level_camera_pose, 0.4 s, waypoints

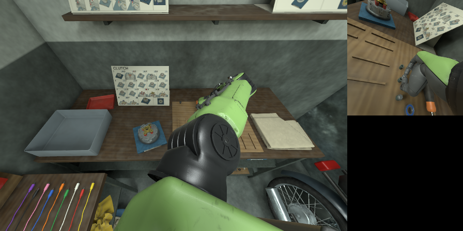R 211 665 564, 3 100 -8, -96 5 28, 2, tips 18 34 107, 19 56 108, 6 45 63, -11 43 56. Base. Head -66 52. Camera 707, 0 79 61, 100 0 0
R553666391503600492404505528002t500500500i500500500m500500500r500500500 B500500500 E500500

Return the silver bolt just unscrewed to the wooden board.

R553668391503600492404505528000t501503498i500495497
